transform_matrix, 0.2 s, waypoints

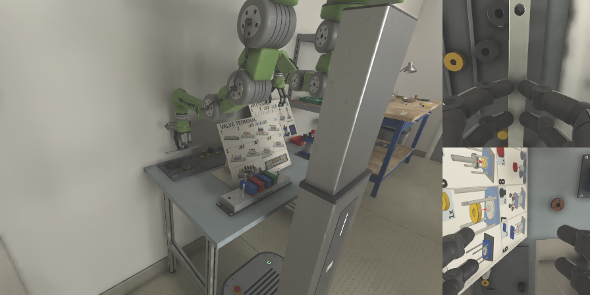R 482 -433 283, 0 0 -100, -100 0 0, 81, tips 18 -49 147, 18 49 147, -18 49 147, -18 -49 147. L 583 164 96, 1 0 -100, 100 -2 1, 2, tips 19 9 144, 18 -10 145, -18 -10 145, -18 11 145. Base. Camera -329 688 551, 69 -60 -40, -64 -77 4
right matrix: -0.001 -1.000 0.001 0.482 -1.000 0.001 -0.001 -0.433 0.001 -0.001 -1.000 0.283; gripper: 0.081; thumb: 0.018 -0.049 0.147; index: 0.018 0.049 0.147; middle: -0.018 0.049 0.147; ring: -0.018 -0.049 0.147
left matrix: 0.017 1.000 0.008 0.583 1.000 -0.017 0.000 0.164 0.000 0.008 -1.000 0.096; gripper: 0.002; thumb: 0.019 0.009 0.144; index: 0.018 -0.010 0.145; middle: -0.018 -0.010 0.145; ring: -0.018 0.011 0.145
base: 0.000 0.000 0.000

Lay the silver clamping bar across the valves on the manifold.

right matrix: -0.001 -1.000 0.002 0.481 -1.000 0.001 -0.001 -0.434 0.001 -0.002 -1.000 0.283; gripper: 0.082
left matrix: 0.016 0.984 0.180 0.500 1.000 -0.017 0.001 0.143 0.004 0.180 -0.984 0.256; gripper: 0.000; thumb: 0.019 -0.008 0.135; index: 0.018 0.016 0.130; middle: -0.018 0.016 0.129; ring: -0.018 -0.017 0.129
